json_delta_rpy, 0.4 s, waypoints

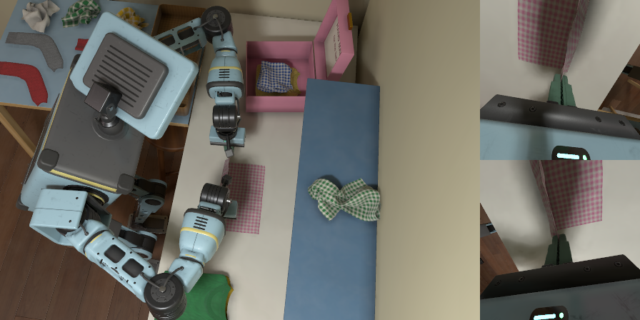R 435 -114 881, 4 7 -100, 100 4 4, 2. L 428 122 881, 5 -6 -100, -100 -2 -5, 2. Base. Camera 578 -639 2399, -7 43 -90, 99 13 -1

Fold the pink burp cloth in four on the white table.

{"right": {"position": {"x": 37.9, "y": 2.0, "z": -10.2}, "rotation": {"roll": 0.0, "pitch": 2.9, "yaw": 0.0}, "grip": 0.00}, "left": {"position": {"x": 37.3, "y": 1.7, "z": -9.2}, "rotation": {"roll": 0.1, "pitch": 3.2, "yaw": 0.0}, "grip": 0.00}}
